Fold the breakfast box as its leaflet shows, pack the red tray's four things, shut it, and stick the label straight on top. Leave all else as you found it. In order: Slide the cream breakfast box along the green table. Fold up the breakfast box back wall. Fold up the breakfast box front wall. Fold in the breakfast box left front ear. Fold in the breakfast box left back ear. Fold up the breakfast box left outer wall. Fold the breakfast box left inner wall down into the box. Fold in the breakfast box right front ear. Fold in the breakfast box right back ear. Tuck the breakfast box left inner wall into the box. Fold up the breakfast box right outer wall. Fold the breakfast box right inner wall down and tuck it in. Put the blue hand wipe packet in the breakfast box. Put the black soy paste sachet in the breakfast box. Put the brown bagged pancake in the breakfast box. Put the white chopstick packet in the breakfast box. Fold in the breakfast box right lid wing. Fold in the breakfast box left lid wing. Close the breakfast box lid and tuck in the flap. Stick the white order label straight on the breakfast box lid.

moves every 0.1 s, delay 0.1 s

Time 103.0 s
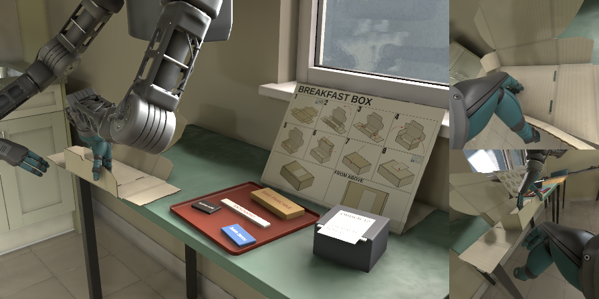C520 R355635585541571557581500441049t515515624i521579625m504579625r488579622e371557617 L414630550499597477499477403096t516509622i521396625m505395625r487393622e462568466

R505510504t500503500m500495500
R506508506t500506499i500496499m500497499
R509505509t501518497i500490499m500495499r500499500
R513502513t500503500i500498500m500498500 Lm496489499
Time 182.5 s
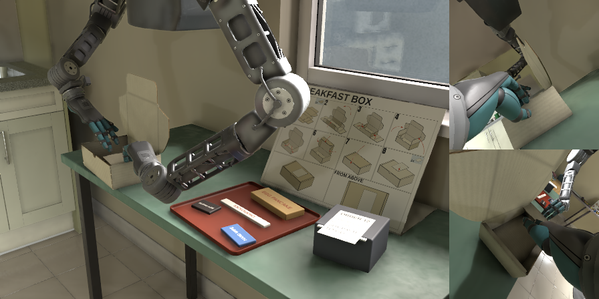C520 R399616586492600505581509442026t556604574i527643597m500646609r482645598e399525672 L441621547459557571528582451014t515467625i521439626m504437626r487439622e531559479

R520498476503500503500
R519504485502503503500m501501498 L499510500m501513495
R515509500501504502500m500501499 L499509500
R512512508500505500500m500500499 L499508500
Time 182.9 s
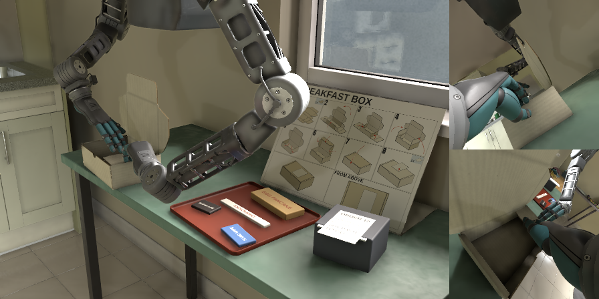C520 R407615577488599508580514442029t555604574i527643597m504653603r482645598e404535667 L441621547459557571528582451013t515467625i521439625m504438626r487439621e530559479

R509515510500504500500 L499505500m501514495
R507516505500503500500m500501499 L499502500i500509498m501513495
R506518500m501499501 L500500499m501512495
R506519496 L500499498i500505499
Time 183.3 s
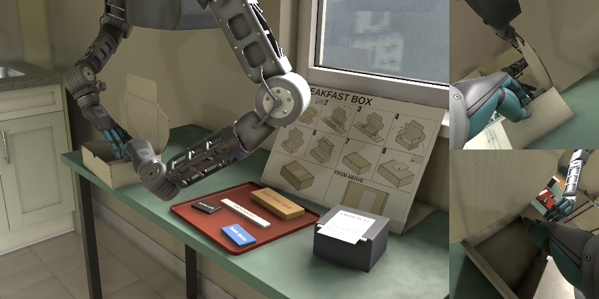C520 R411622580489599509577514438030t555604574i527643597m503655600r482645598e408534669 L440620548459558571529582450008t515467625i521444624m504444625r487439621e531558479

R505516495m502499501 L500499498i500502500m500507496
R503511496m502497504 L501499498i500499500m500505496
R502506497 Li500497501m499503497
Rm501496505 Li500496501m500501499
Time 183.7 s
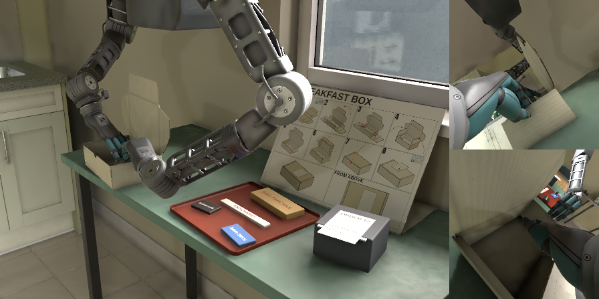C520 R412627578490599508577513437030t555604574i527643597m504656599r482645598e410538666 L441619547460559570529581449005t515467625i521446624m505447622r487439621e531558478

L500500500i500495501m499499500
Li500496501m500498501
Rm500497503 Lm500496502
R501502499 L500500499501501501500m500494503
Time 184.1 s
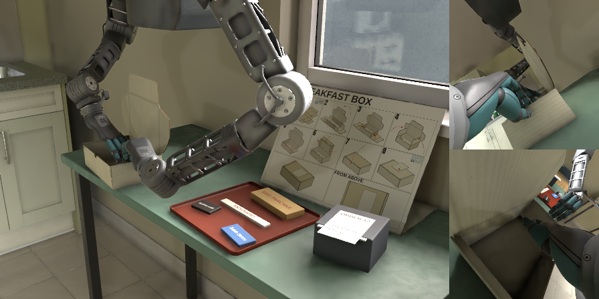C520 R413627578490599508577513438030t555604574i527643597m505654601r482645598e411539666 L441619547460559570529581449008t515467625i521441625m504446622r487439621e531558478

R502503498501501501500m500497503 L501500499i500499500
R503505496m500497503 L502499498502501501500m500497501
R505505495501501501500 L503499498503501501500
R505505494500501501500m499498502 L502499497502501502500
